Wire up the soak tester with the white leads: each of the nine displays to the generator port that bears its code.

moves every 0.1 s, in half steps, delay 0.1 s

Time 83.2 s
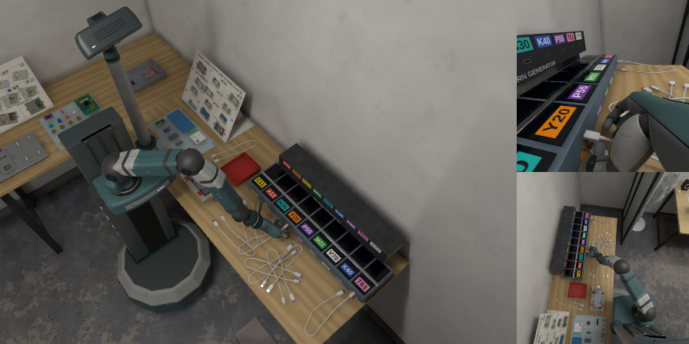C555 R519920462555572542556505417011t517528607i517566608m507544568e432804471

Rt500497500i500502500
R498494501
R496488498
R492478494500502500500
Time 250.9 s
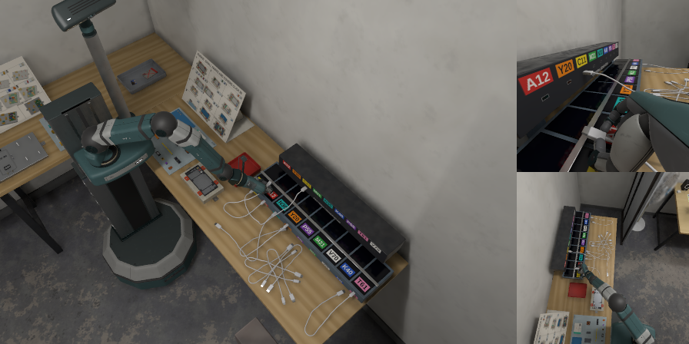C555 R502908512553571546565500424004t517533607i518559609m507545562e403801514

R500496500
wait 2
R502504499498500501500
R503510500
R504516499498498504500
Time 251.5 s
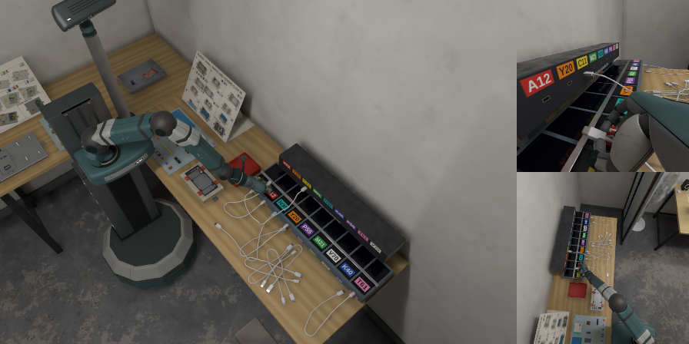C555 R502908512553572545565500424004t517533607i518559609m507545562e403801514

R504520499
R502516499
R500510500
hold
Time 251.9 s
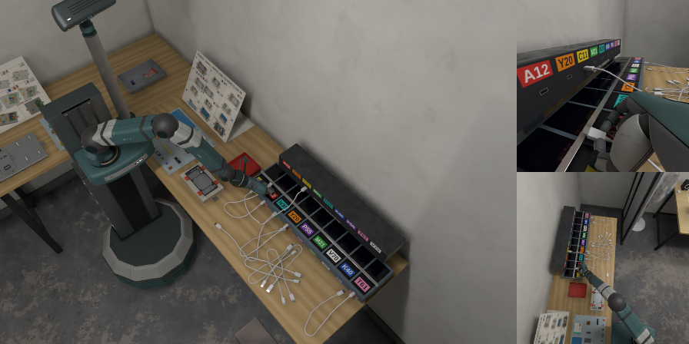C555 R503911512551573545566501425004t517533607i518559609m507545562e404804514

hold
hold
Rt500504498i501495497
Rt500500499i500499500
Rt500498500i500502500
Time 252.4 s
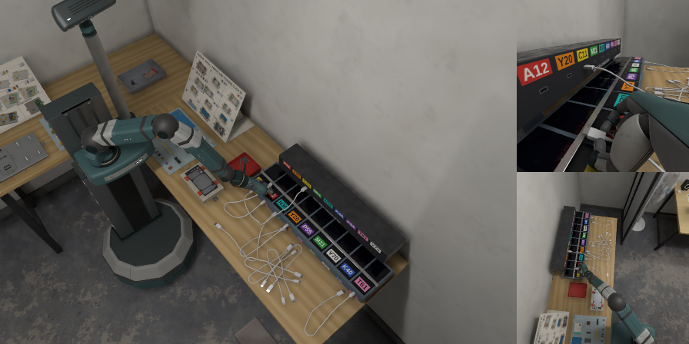C555 R503912512551573545566501425004t517533607i518559609m507545562e404804514

Rt500495500i500504500
hold
Rt500498500i500504500m500500501
Rt500501500i499502499m500499505
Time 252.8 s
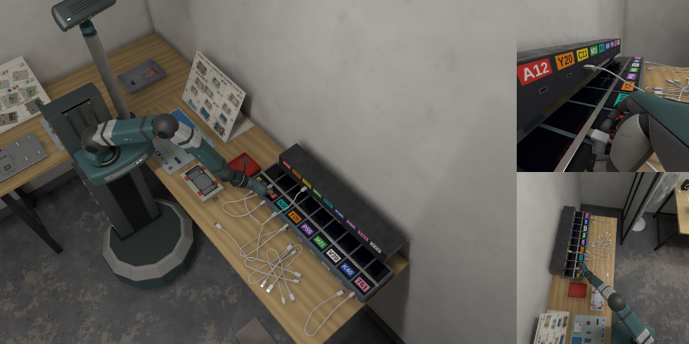C555 R503912512551573545566501425011t517528606i518563609m507545562e404804514

Rm500499506
Rm500500506
R500502500m500500506
Rm500500505
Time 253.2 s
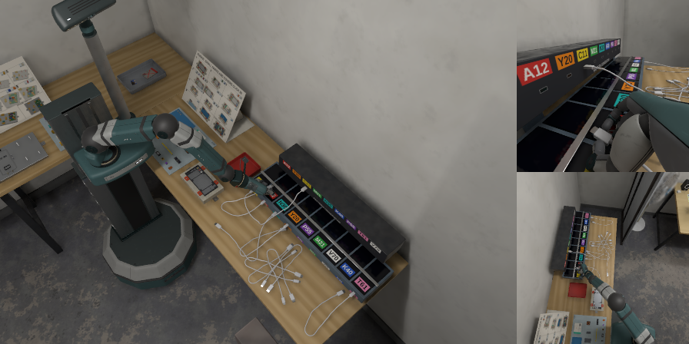C555 R503912512551573545566501425010t517529606i518565608m507544569e404804514

R500504500m500499504
hold
Ri500499500
hold
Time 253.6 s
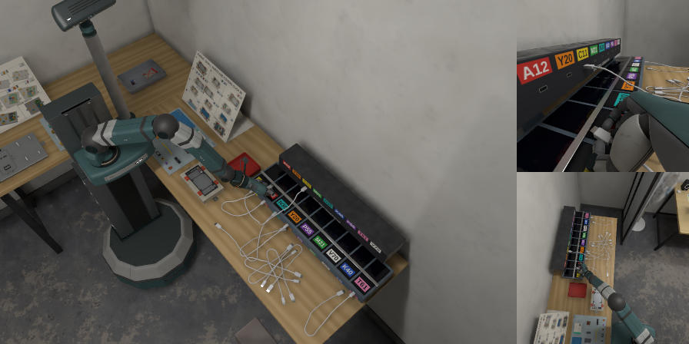C555 R503912512551573545566500425009t517530606i518565608m507543574e404804514

hold
R497500500
R496500498
R496500498
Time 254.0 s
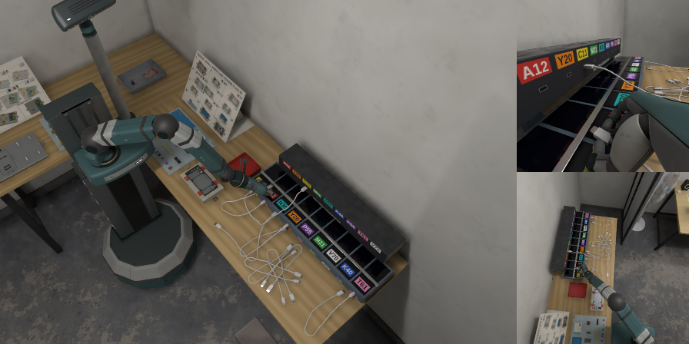C555 R503912512551573545566500425009t517530606i518564608m507543574e404804514

R496500498
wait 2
R500500500500500500500
hold
Rt500505500i500495500
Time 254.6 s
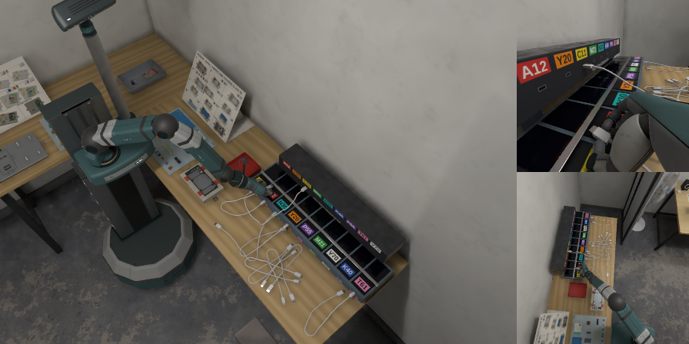C555 R502912512551573545566500425009t517530606i518564608m507543574e404804514

hold
hold
Rt500500499i500499499
R500502500t501503497i501496497m500500498
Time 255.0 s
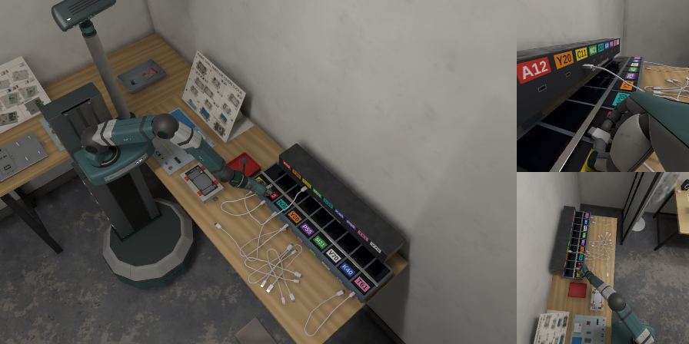C555 R502912512551573545566500425005t517532607i518561608m507543574e404804514

Rt501506496i501493495m500500497
Rt501504498i501495498m500500497
R500496500t500502500i500497499m500500497
R500492500m500500497
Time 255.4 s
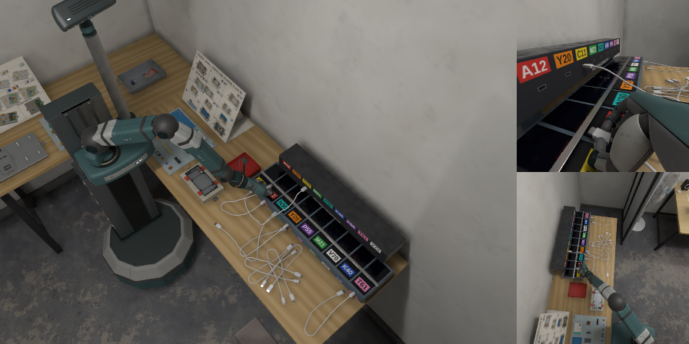C555 R502912512551573545566500425004t518533605i518561607m507543571e404804514

R500486500m500500497
R500480500t500503499i501496498m500500497
R500480500
R500484500m500500497
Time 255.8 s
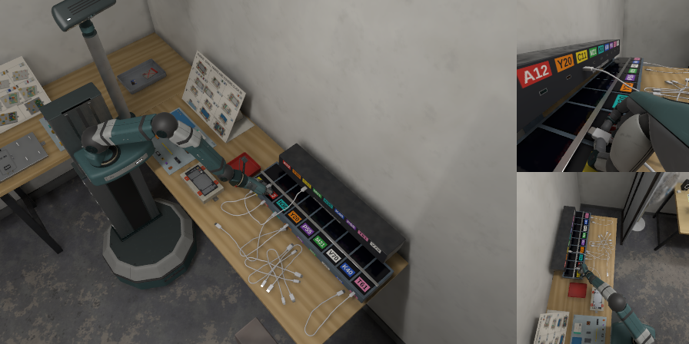C555 R502910512551573545566500425004t518533606i518561608m507543567e403802514

hold
hold
Rm500501499
hold
R500498500t501504499i501495498
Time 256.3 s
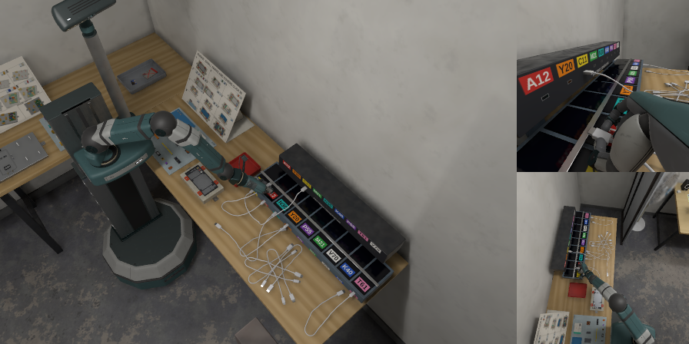C555 R502908512551573545566500425004t517533606i518561608m507544564e403800514

R507492502498498501500t501506498i501493497
R516484507497496503500m500501499
R532470517495492507500i501492497
R544460526492488509500
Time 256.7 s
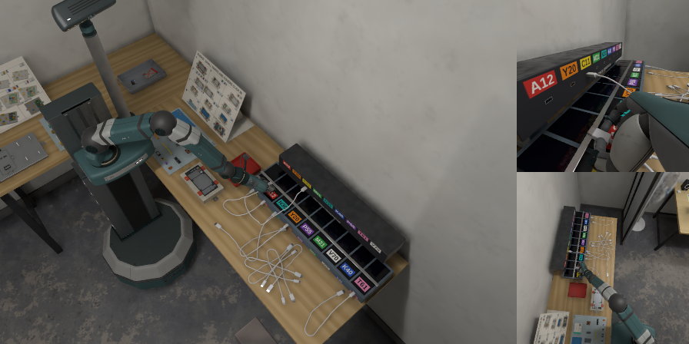C555 R504906513549575545567500426004t517533606i518560608m507545564e403800514

R551456531492488509500t501507497i501492496
R550460529494488508500i501493496
R542474525495490507500
R531488522495492504500
